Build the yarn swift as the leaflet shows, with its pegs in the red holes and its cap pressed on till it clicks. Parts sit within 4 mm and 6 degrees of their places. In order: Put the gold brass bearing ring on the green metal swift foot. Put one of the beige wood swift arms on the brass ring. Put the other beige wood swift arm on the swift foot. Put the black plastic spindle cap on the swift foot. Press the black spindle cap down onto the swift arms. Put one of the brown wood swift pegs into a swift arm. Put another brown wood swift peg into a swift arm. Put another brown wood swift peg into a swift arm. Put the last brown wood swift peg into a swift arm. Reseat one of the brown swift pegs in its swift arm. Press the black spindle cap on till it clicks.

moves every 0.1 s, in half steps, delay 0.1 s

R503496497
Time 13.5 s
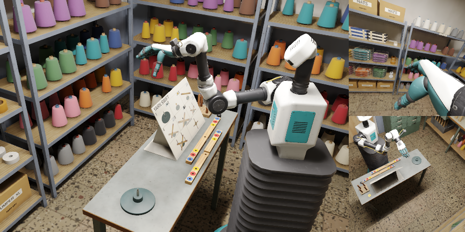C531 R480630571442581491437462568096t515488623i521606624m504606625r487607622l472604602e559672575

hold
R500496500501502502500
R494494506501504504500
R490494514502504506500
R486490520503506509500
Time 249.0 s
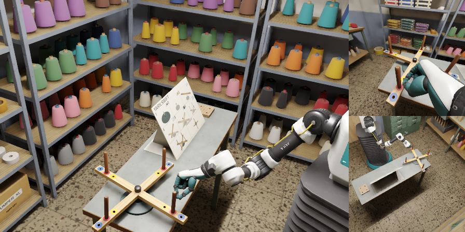C531 R519725476468584456411489544000t516543622i517552623m507544566r490542558l478541553e610730530

Rt499502501i500498501
Ri501496500
Rt500507498i501493498
Rt502520492i503481492m500500498r500500498l500500498
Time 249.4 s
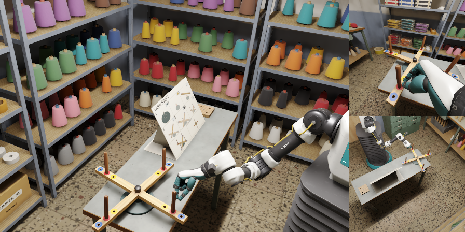C531 R519725476468584456411489544000t515541625i517554626m506544575r491540566l479539560e610730530

R503490499498504499500t502515494i502487494
R503484499496510495500t501498498i499501498m500500499r500500499l500500499
R503478499494516494500t500482500i495515500m500500501r499500501l500500501
R502474501492518493500t500479500i498518500
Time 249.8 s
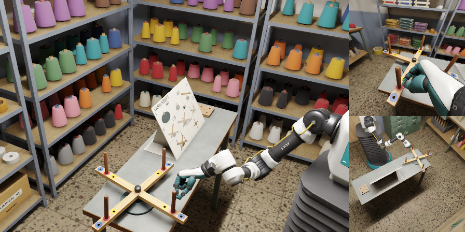C531 R519724476467584456412491547000t515543624i518553625m506544573r491540565l479539558e610729528

R502474501492518493500i498515501r500500501
R501474498492518493500t500497500i499503500
R498480492494514494500t500499500i499501500
R494484487498508496500
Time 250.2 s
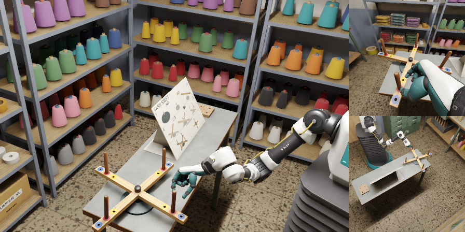C531 R519719476466583456419498559018t515524624i516570625m506544574r490540566l478539559e607728522

R490488485
R490492482
R490494482
R489492484
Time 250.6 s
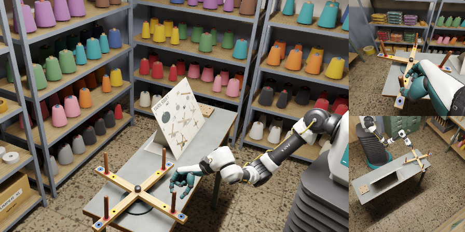C531 R516717473466583456421500562018t515524624i515570625m506544574r490540566l478539559e605726516

R494494490
hold
R503496499
Rt500504500i500497500
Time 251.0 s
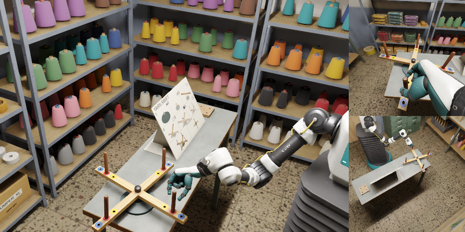C531 R514717470466583456421500562018t515524624i515570625m506544574r490540566l478539559e605725513

hold
Ri500497500
Rt500503500i500496500
Rt500503500
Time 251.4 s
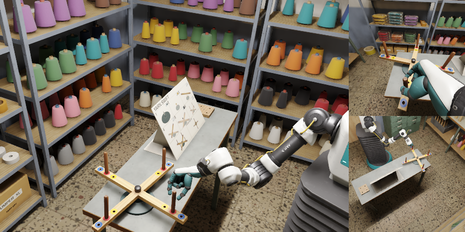C531 R514717470466583456421500562013t515528624i515567625m506543574r490540566l478539559e605725512

Ri500496500
Rt500503500i500496500
Rt500503500i500496500
Ri500496500
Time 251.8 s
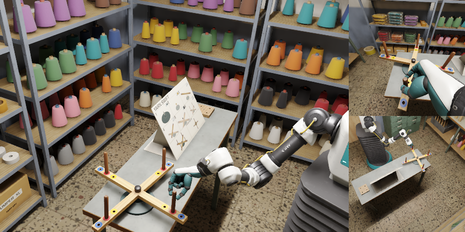C531 R514717470466583456421500562007t515531624i516563626m506544574r490540566l478539559e605725512

Rt500503500i500495500
Rt500503500i499500500
Ri501496499
Rt501507498i502491497m500500498r500501498l501500499
Rt501512496i503485495m500500497r500500497l501500497
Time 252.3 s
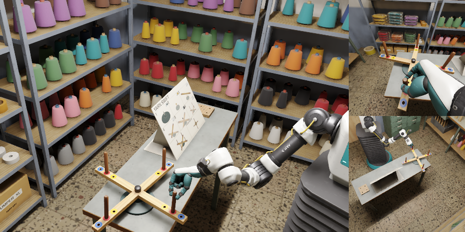C531 R514717470466583456421500562004t515533624i515561626m506544574r490540566l478539559e605725512

Rt501513496m500500497
Rt501514496i502485495m500500497r500500497l501500497
Rm500500497r500500497
Rt501513496i501487495m500500497r500500497l500501498
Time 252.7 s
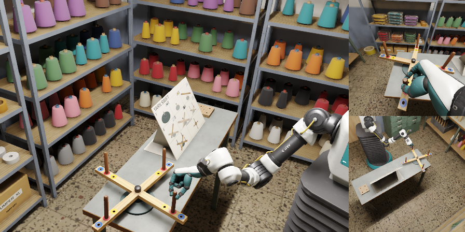C531 R514717470466583456421500562003t515534624i517559626m506544570r490540562l479539556e605725512

Rt501508497i501491497m500500497r500500497l500500498
Rt501506498i500494498m500500497l500500498
Rm500500497r499501498l500501498
R503496502l500501499
Rr500502499l500501500
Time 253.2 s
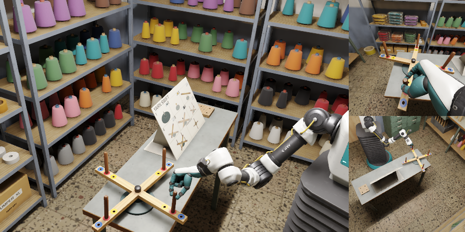C531 R514717470466583456421500562004t515533624i516559626m506544566r490541558l479540553e605725512

R502498501
hold
hold
R506496506500498500500
R507496511500494500500
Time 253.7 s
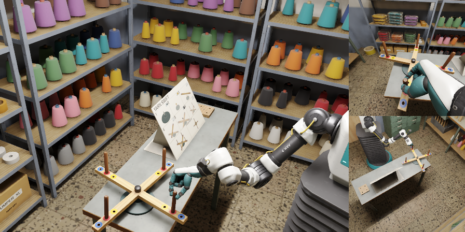C531 R514717471466583456421500561004t515533624i516559626m506544565r490542558l479541553e605725513

R509496517500492500500
R508496518500490500500
R509496520500488500500
R510496518500488500500
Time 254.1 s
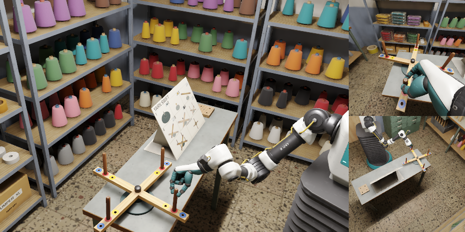C531 R515717474469583454417500556004t515533624i516559626m506544565r490542558l479541553e604725520

R509496517500490500500
R508496514500490500500
R507496509
hold
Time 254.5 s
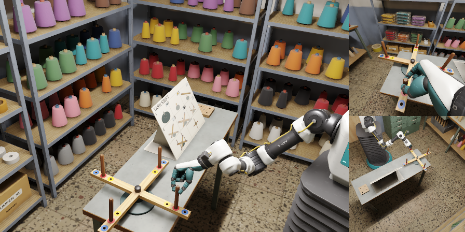C531 R517717478472583452413500550004t516533624i516559626m506544565r490542558l479541553e603724530

hold
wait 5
R501496498
R502496497t501505499i501495499
R502496497t500502500i500498500
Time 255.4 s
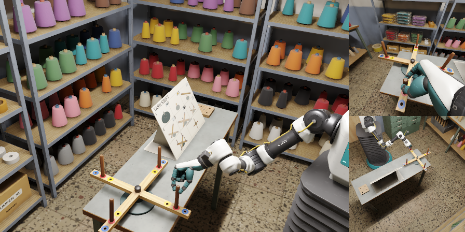C531 R517717478473583452413500550004t516533624i516559626m506544565r490542558l479541553e603724531

Rt500499500i500501500
Rt500497500i500503500
Rt500495500i499505500
Rt500492500i499509499m500500502r500498503l500500502
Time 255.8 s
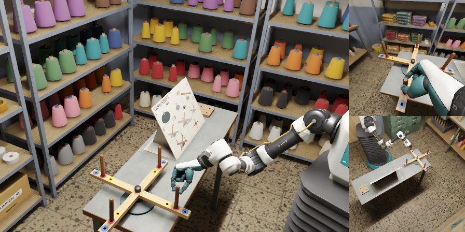C531 R517717477473583452413500550006t516531624i516561626m506544565r490542558l479541553e603724530

Rt500495500r500497504
Ri500504500m500499507r500499506l501497503
Rl501498503
Rm500500505r500501503l500499503
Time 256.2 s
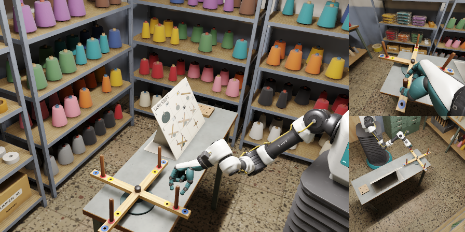C531 R517717477473583452413500550016t515525624i515569625m506543568r491540562l479540555e603724530

R503494502t500497500i500502500r500500502l500500502
R508484510m500501502
R513468517t500497500i500502500l500500501
R516446528499500502500
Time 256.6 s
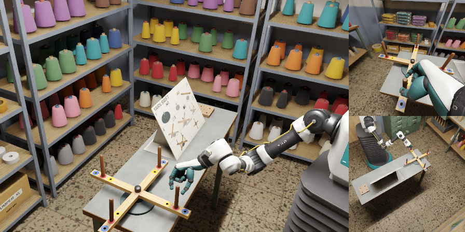C531 R518715479473583452413500550020t515523624i515572626m506544573r491540565l479538558e602723533

R514434536498500503500l500501501
R486448543496500507500
R453476544496500511500
R433514539496500511500
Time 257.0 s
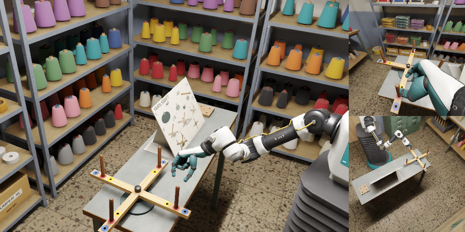C531 R518705485470582451413498550021t515522624i515572626m506544574r491540565l479539559e597715545

R427544533494500510500
R430562528495500509500
R431566526497502510500
R434564526498502508500
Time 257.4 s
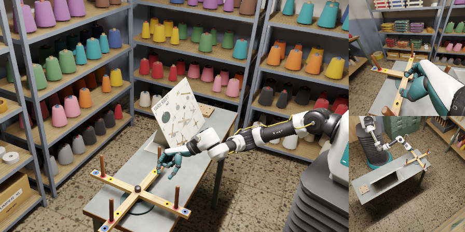C531 R502713493465578448413494550021t515522624i515572626m506544574r491540565l479539559e597710554

R436560525498500508500
R448544520498500508500
R465528516499502506500
R484512507
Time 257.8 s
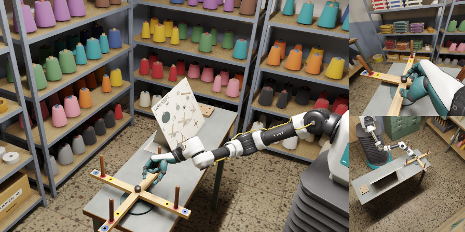C531 R488725498461575446414491550021t515522624i515572626m506544574r491540565l479539559e598713550

R497502501499500502500
hold
hold
hold
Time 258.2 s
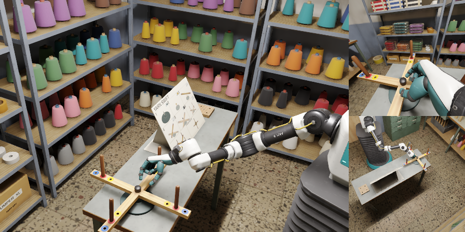C531 R486727499460574446414490551021t515522624i515572626m506544574r491540565l479539559e598714548

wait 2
R503482507502500497500t500501500i500499500
R502464513505498491500
R499440521508498486500
R501428526509498482500
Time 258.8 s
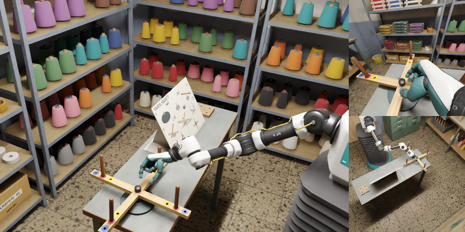C531 R486724501462576447414492550021t515522624i515572626m506544574r491540565l479539559e596712549

R502432524509498482500
R503448518506498485500
R504470509
hold
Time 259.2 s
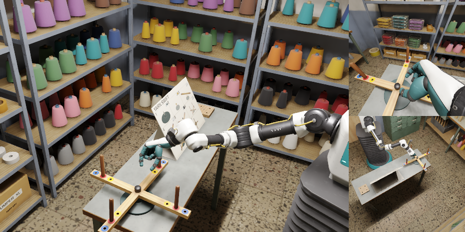C531 R486712506472582451413500549020t515522624i515571626m506544574r491540565l479539559e590703550

hold
hold
B503499501
B511498504
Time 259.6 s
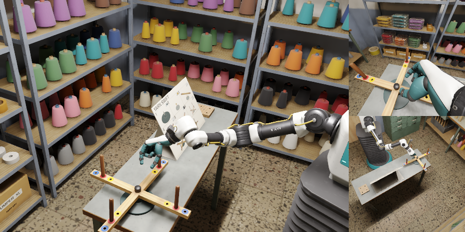C531 R486711506473583451413500549020t515522624i515571626m506544574r491540565l479539559e589702550

B522496509
B531495513
B537494515
B538494514
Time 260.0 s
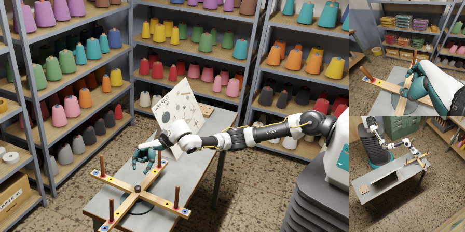C531 R477711494474583450411500546020t515522624i515571626m506544574r491540565l479539559e581703542

R503494499 B534494513
B526495510
B515497506
hold
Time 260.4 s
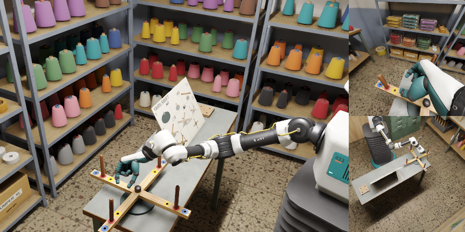C531 R465711477477583450410500543020t515522624i515571626m506544574r491540565l479539559e567702529

hold
hold
hold
hold
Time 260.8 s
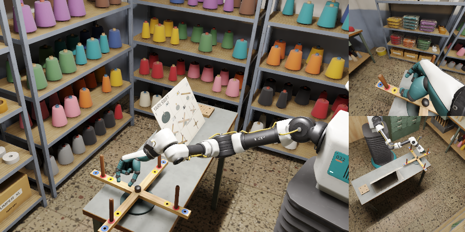C531 R467710478476583449410500543020t515522624i515571626m506544574r491540565l479539559e566702529

hold
hold
hold
hold
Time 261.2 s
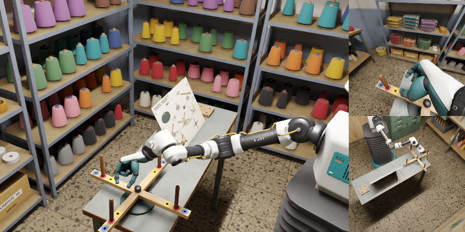C531 R465711477476583449410500543020t515522624i515571626m506544574r491540565l479539559e566702528

R498494489
R491496474
R486496457
R482494449
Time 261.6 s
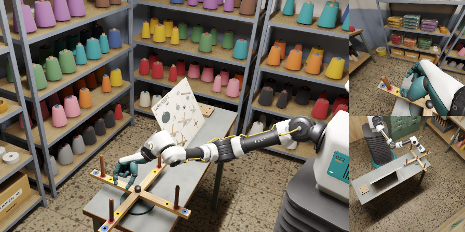C531 R463711473477583449410500543020t515522624i515571626m506544574r491540565l479539559e565704519

R484492450
R487492462
R496494481
hold
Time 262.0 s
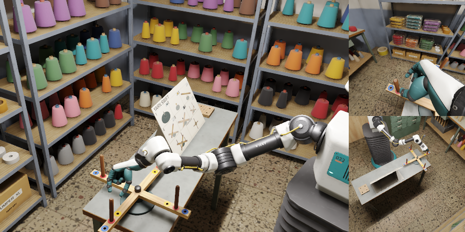C531 R460710465477583449409500542020t515522624i515571626m506544574r491540565l479539559e564704507

R503496502
hold
hold
hold
hold
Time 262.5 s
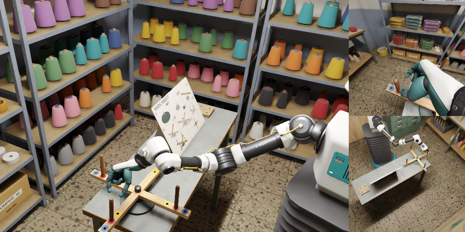C531 R460710465476583449410500543020t515522624i515571626m506544574r491540565l479539559e564704506

hold
R501506491
R496516481i500498500
R495518475500498500500t500504500i500494499
R495516475t500502500i500498500
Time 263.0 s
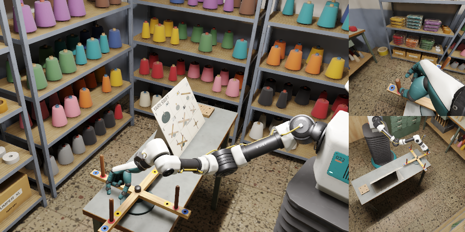C531 R459712463476583449410500543020t515522624i515571626m506544574r491540565l479539559e564704504

R496510481t500505499i500494499
R497506483t499500500i500501500
R498500492
hold
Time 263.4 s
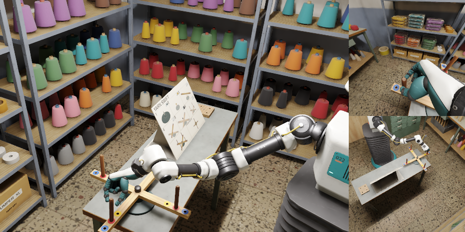C531 R458716458477583449409500542014t515526624i516566625m506544574r491540565l479539559e564704499

Rt500499500
Rt500504500i499496500
hold
Rt500504500i500495500
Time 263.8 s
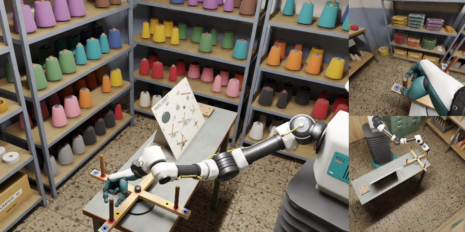C531 R458716458477583449409500542013t515527624i515567625m506544574r491540565l479539559e564703498

Rt500504500i500495500
Rt500504500i501495500
Ri501495500
Rt500504500i501495500
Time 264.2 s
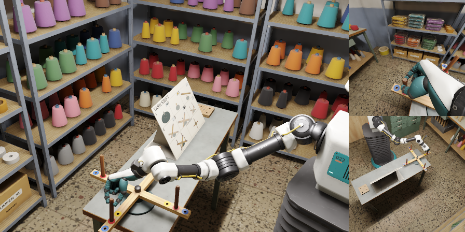C531 R458716458477583449409500542006t515532624i516561626m506544574r491540565l479539559e564703498

Rt500501499i500498499
Rt501507498i501493497m500500499r499500499l500500499
Rt501512496i501488495m500500497r500500497l500500497
Rt501514496i502487496r500500497l501500497
Ri502488496m500500497r500500497
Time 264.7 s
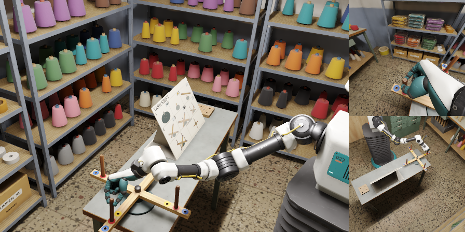C531 R458716458477583449409500542004t515533624i516558625m506544572r490540563l479539557e564703498

Rm500500497r500500497l501501498
Rm500500497l500500498
Rm500500497r500500497l500500498
R503496499t502517494i503484494m500500497l500500498
R499500497502500497500t504529488i506473487m500500497r500501498l500501498
R496504495505500493500t505536482i507465480m500500497
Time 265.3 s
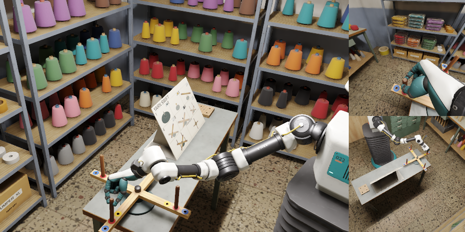C531 R458716458477583449409500542003t515533624i516558625m506544567r490540559l479540554e564703498

R495506494506500492500t505536481m500500497r499501499l500501499
R495506494507500493500t506537480i508464479r499501499l500501499
R495506494507500493500t506537481m500501498r500501499
R496506495506500492500r500501499l500501499
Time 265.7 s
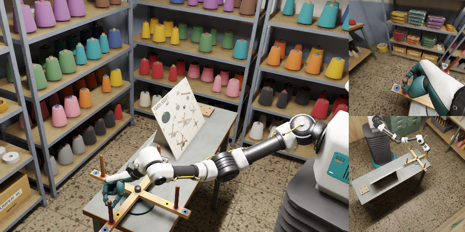C531 R456718457481586453409503542002t515535623i516558625m506544564r490541558l478541552e562699492

hold
R503498499
Rr500501499
hold
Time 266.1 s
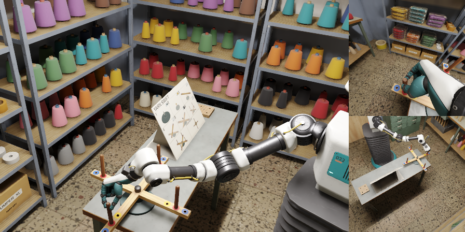C531 R455719456485588455409506542002t515535624i516558625m506545562r490542556l478542551e561696489

hold
hold
R506496499
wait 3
R504498501501500498500
R504502501
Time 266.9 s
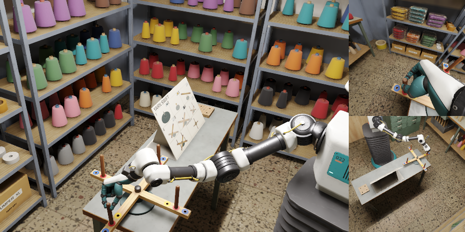C531 R455719456485588455409506542002t515535624i516558625m506545562r490543556l478542551e561696489

R504506501
R504508501503500499500
R504510501
R504510501
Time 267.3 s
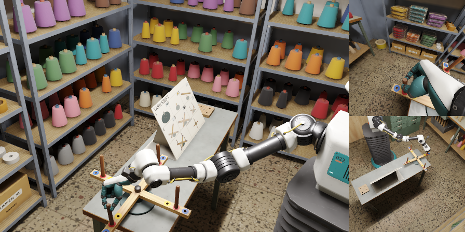C531 R455721456485588456409506542002t515535624i516558625m506545562r490543556l478542551e562696488

R503512502501502498500
R503514502502502497500
R504516501
R504516501
